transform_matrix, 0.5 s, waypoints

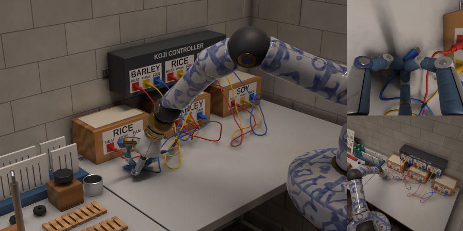R 619 316 812, 47 16 -87, 69 -68 25, 1, tips 0 -10 131, 5 3 129, -8 5 131. Base. Camera -496 1108 1548, 70 -60 -38, -65 -76 -1
matrix: 0.549 0.688 0.474 0.619 0.716 -0.680 0.157 0.316 0.430 0.253 -0.866 0.812; gripper: 0.001; thumb: 0.000 -0.010 0.131; index: 0.005 0.003 0.129; middle: -0.008 0.005 0.131
base: 0.000 0.000 0.000

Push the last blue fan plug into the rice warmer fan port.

matrix: 0.557 0.689 0.465 0.614 0.716 -0.682 0.152 0.314 0.421 0.248 -0.872 0.837; gripper: 0.000; thumb: 0.000 -0.006 0.129; index: 0.002 0.002 0.128; middle: -0.003 0.001 0.127
